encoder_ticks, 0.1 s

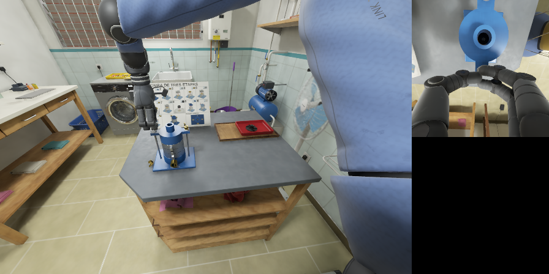R joints 132 10 -111 101 -68 37 6, 677 102 201, 0 0 -100, -100 8 0, 0, tips 0 -8 157, 15 7 159, -15 5 159. Torso joints 495. Base. Head -12 36. Camera 142 -20 507, 80 -16 -58, -20 -98 0
3546,2161,784,3203,1270,2472,2113,0,0,-8,157,15,7,159,-15,5,159,495,0,0,2048,1917,2452

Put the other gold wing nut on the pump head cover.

3547,2161,784,3202,1269,2473,2112,0,0,-9,158,15,8,160,-15,5,160,495,0,0,2048,1918,2452
